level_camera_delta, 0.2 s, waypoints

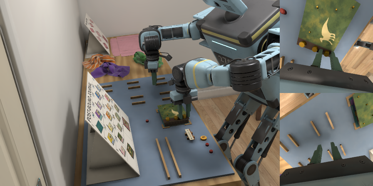R 16 659 1460, 0 100 0, -10 0 -99, 29. L 133 711 1182, -1 100 0, 95 1 32, 26. Base. Camera 763, -4 44 90, 100 9 0

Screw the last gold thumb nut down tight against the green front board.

R500500500 L500500500500442500500 B500500500
